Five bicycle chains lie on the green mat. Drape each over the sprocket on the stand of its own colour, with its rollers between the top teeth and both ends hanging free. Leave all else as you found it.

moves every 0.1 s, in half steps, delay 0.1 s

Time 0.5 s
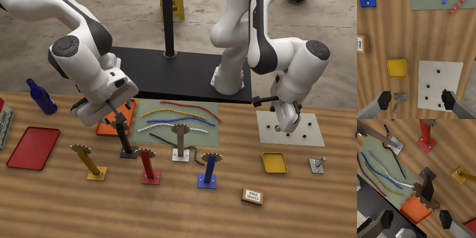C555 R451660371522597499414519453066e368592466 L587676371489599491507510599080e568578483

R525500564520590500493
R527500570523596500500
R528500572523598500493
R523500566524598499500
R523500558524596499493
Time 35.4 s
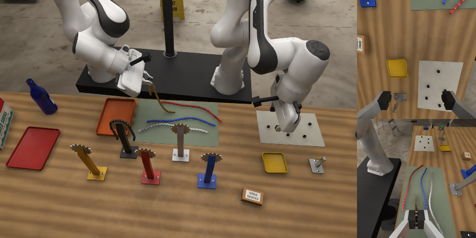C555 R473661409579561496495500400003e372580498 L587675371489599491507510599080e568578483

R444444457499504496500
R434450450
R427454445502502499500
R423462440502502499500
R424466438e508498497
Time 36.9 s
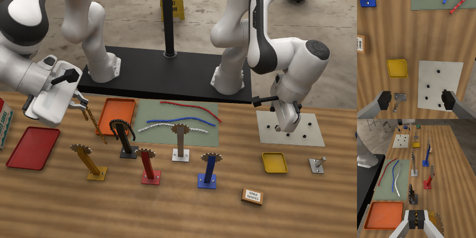C555 R433635354573568494492500400003e408586474 L587675371489599490507510599080e568578483

R515502441501502504500 L500500500
R512502453501500504500
R507502467500500503500
R509502475
R505500484
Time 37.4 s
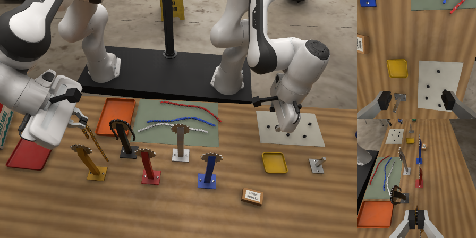C555 R436636341570572495492500400003e415594462 L587675371489599491507510599080e568578483

R503500490
hold
hold
hold
hold
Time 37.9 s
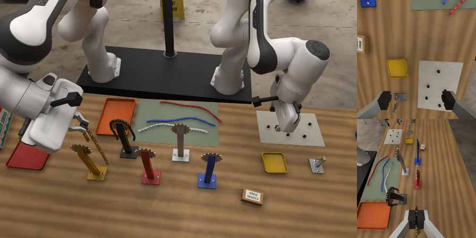C555 R437636339570571494491500400003e415595461 L587675371489599491507510599080e568578483

R500500500500500503500
hold
R500500500500500500500
R497500500
R493500501
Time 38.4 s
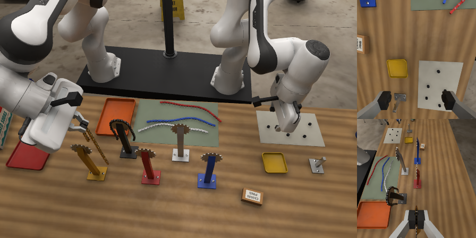C555 R437636339569572494491500400003e415595461 L587675371489599491507510599080e568578483

R491500502
R488500501
R487500500
R484500499
R483500501
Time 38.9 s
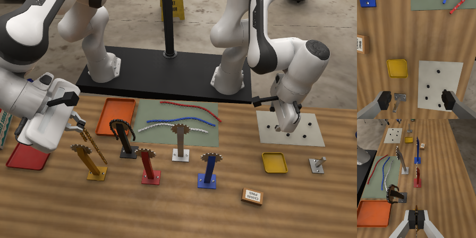C555 R434636340569572494491500400003e414595461 L587675371489599491507510599080e568578483

R481500502
R481498502
R481500502
R481500502
R481500502
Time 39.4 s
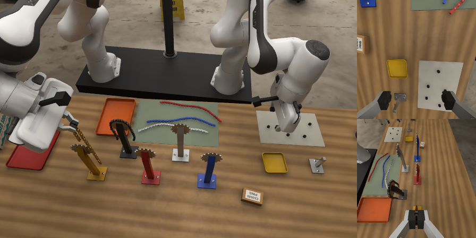C555 R429636340569572494491500400003e413595461 L587675371489599491507510599080e568578483

R478502502
R473504501
R464510503500500497500e484496499
R454518506501500494500
R446526506499500493500
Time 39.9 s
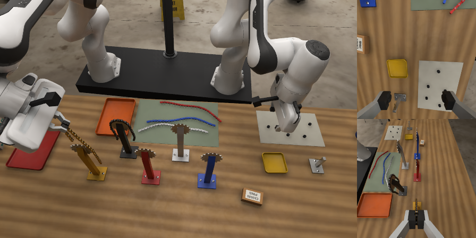C555 R421637341570571494492500400003e410594460 L587675371489599491507510599080e568578483

R445536505500500490500
R445546505499502488500
R450556504500502487500
R462562504500500487500
R476566501499500488500
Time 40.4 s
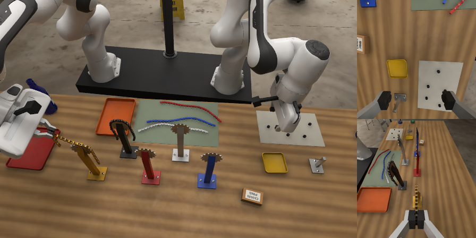C555 R407649342577563493491500400003e407597456 L587675371489599490507510599080e568578483

R483562501498500491500e492514481
R493546501501500494500
R497528500
R501510502
hold
